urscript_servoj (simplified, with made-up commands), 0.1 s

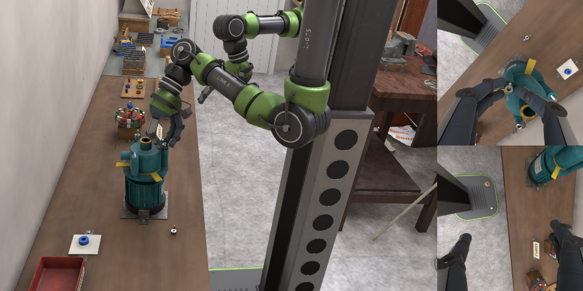R joints -23 -50 141 16 -110 25, 151 -162 1040, 28 11 -95, 96 -4 28, 126, tips 0 -75 146, 12 74 147, -12 74 147. L joints -50 -10 112 -40 -98 -100, 338 23 1014, 0 0 -100, 79 61 0, 16, tips 0 17 146, 12 -16 147, -12 -16 147. Torso joints 835. Base. Camera 388 1026 1607, -17 -85 -51, -99 14 9
right: servoj([-0.3942, -0.8654, 2.4532, 0.2764, -1.9175, 0.4316])
right: rq_move(0)
right: set_thumb([0.000, -0.075, 0.146])
right: set_index([0.012, 0.074, 0.147])
right: set_middle([-0.012, 0.074, 0.147])
left: servoj([-0.8710, -0.1715, 1.9599, -0.7048, -1.7147, -1.7449])
left: rq_move(223)
left: set_thumb([0.000, 0.017, 0.146])
left: set_index([0.012, -0.016, 0.147])
left: set_middle([-0.012, -0.016, 0.147])
set_torso([0.835])
set_base([0.000, 0.000, 0.0000])

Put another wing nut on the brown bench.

right: servoj([-0.3956, -0.8655, 2.4533, 0.2768, -1.9171, 0.4330])
left: servoj([-0.8709, -0.1727, 1.9607, -0.7049, -1.7131, -1.7453])
left: rq_move(224)
left: set_middle([-0.012, -0.017, 0.147])
set_base([0.000, 0.000, 0.0001])
